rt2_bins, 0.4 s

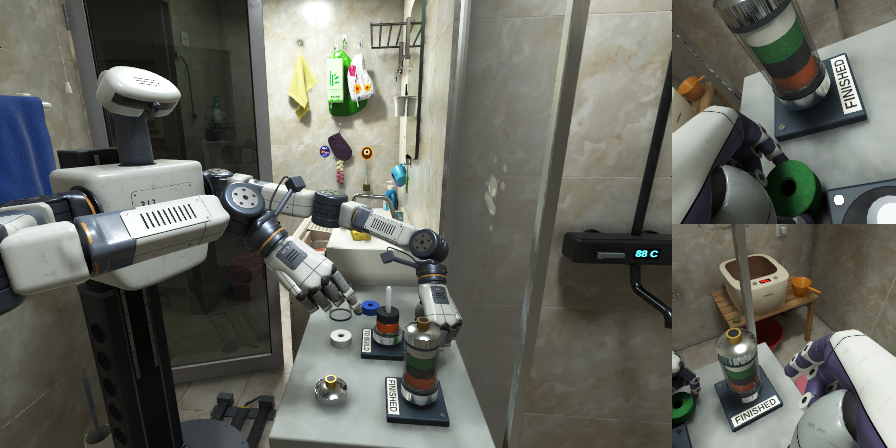R 604 -52 201, 26 51 -82, 89 -45 0, 54, tips 15 0 124, 15 93 126, 6 43 74, -10 41 65, -21 40 59. L 722 107 31, -14 -11 -98, -61 79 0, 28, tips 15 -16 124, 15 -74 125, 6 -44 70, -10 -40 62, -21 -40 56. Base. Camera 846 -537 482, -43 86 -27, 89 45 -1

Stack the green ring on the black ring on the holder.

0 128 128 128 128 128 128 112 128 128 128 128 128 128 128 128 128 128 128 128 128 128 128 118 132 197 128 128 176 221 128 128 128 128 129 128 128 128 125 128 128 126 128 128 126 128 128 128
